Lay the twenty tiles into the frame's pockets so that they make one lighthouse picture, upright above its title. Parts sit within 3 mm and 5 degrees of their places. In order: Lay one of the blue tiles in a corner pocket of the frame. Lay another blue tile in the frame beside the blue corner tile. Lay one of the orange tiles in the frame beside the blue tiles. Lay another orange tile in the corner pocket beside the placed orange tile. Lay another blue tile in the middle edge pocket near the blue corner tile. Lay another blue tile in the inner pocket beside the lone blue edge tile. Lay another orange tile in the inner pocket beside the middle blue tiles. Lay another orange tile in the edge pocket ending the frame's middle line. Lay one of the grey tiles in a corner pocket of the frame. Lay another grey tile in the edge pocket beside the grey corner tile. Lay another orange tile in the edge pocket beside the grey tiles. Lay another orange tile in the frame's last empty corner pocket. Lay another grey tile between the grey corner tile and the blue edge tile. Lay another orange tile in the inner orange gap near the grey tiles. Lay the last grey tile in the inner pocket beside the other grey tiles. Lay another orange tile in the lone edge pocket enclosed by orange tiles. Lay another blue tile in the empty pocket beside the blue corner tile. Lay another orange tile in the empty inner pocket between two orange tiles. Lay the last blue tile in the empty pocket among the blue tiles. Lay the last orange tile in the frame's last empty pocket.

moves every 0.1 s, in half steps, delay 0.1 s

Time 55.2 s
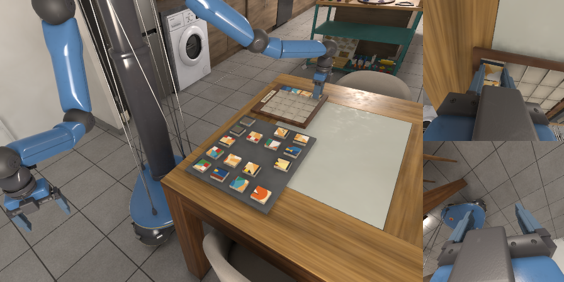C540 R371655358500600500413500451094e377622434 L620671528499600501439500420037e543596523

hold
L502502500
hold
hold
L502502502
L502502502500500500525
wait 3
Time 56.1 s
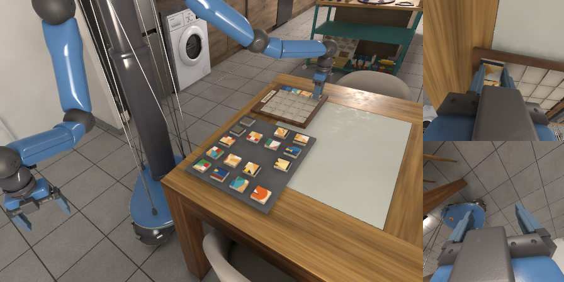C540 R371655358500600500413500451094e377622434 L620670528498600501439500420037e543596523

hold
hold
hold
hold
hold
L498492496498498498504
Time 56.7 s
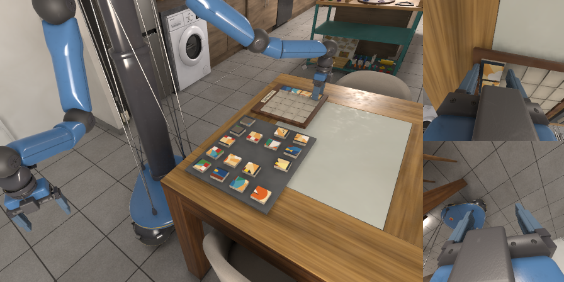C540 R371655358500600500413500451094e377622434 L620671528499600501439500420062e543596523

L494482490498494496500
L485474471498488498500
L472472451500478500500
L459480426500466500500
L448490408500458500500
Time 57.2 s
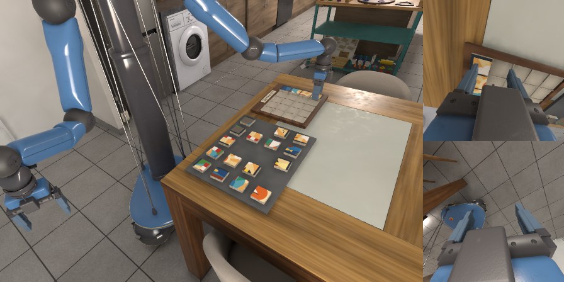C540 R371655358500600500413500451094e377622434 L616665520500600500451500413066e537602520

L442498397500452500500
L441500395500450502500
L439500393498450502500
L439500393498450500500
L439502393500450500500
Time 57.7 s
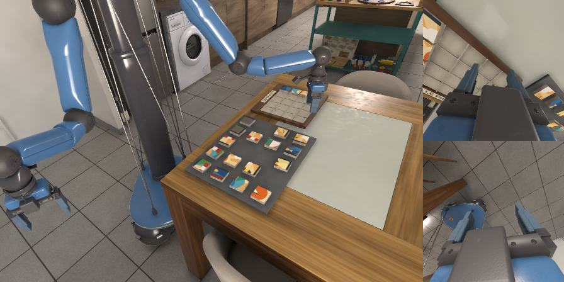C540 R371655358500600500413500451094e377622434 L600664491501600500495500400066e523613510

L439502393500450502500
L439500391498448502500
L439500393498448500500
L441500393498450500500
L441502395498450500500
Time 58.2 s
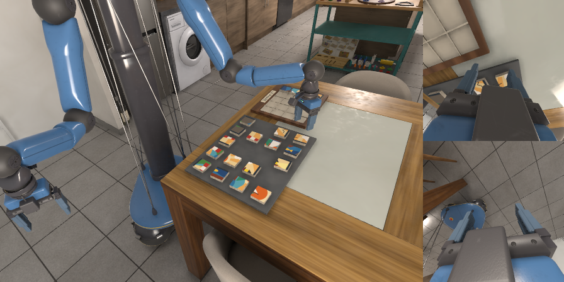C540 R371655358500600500413500451094e377622434 L583664461501600500543500410066e514616499

L442502397498452500500
L446506404498454502500
L455510422500462502500
L469512443500472500500
L482510465498484500500
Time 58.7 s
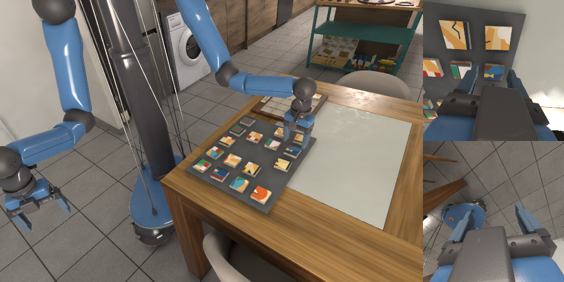C540 R371655358500600500413500451094e377622434 L569666435500600501576500435066e509615489

L491506486498492500500
L496504496
hold
hold
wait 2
L502508500
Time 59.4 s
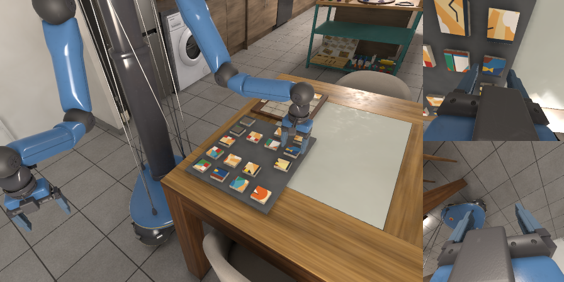C540 R371655358500600500413500451094e377622434 L567668432500600500579500439066e508614487

L502516502
L500516502
L500516500
L500510500
L500504500
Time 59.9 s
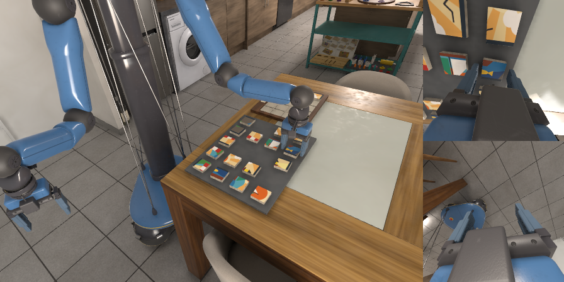C540 R371655358500600500413500451094e377622434 L567672432500600500579500439066e508614487

hold
hold
hold
L500500500500502500470
hold
hold
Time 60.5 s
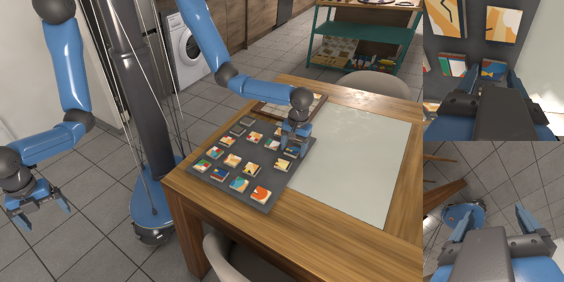C540 R371655358500600500413500451094e377622434 L567672432500600500579500438066e508614487

hold
hold
hold
L500494504
L500482508500502500500
L501472522500510500500
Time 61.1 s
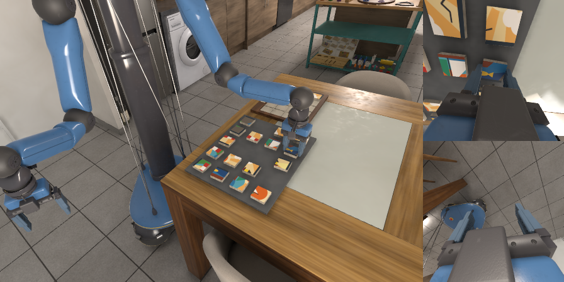C540 R371655358500600500413500451094e377622434 L567672432500600500579500438049e508615487

L502464546500520502500
L503468572500532502500
L504480598500544500500
L505492616500552500500
L506498624502556500500
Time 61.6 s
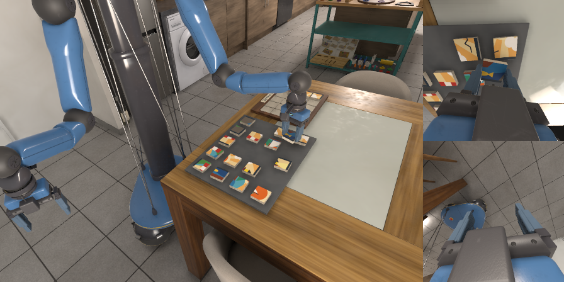C540 R371655358500600500413500451094e377622434 L568664448500600499561499421049e505619496

L506500626502558500500
L506502626502556500500
L506502628502558500500
L506500628502558500500
L506500628502558500500
